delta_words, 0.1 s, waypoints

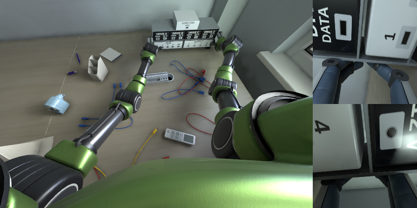R 454 478 851, -10 1 99, 1 -100 2, 0, tips 0 -10 145, 12 5 145, -12 8 147. L -48 480 792, -7 2 100, 2 100 -2, 3, tips 0 10 145, 12 -10 147, -12 -10 147. Base. Head -12 62. Camera 1305, 0 89 46, 100 0 0

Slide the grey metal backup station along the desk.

R left 16 up 6 near 6 tipaway 1 tipright 1 open 1t500499499i500499498m500500500 L right 20 up 10 near 8 tipaway 1 cw 1 tipleft 1 open 2t500501501i500497499m500500500 B501500500 E499500
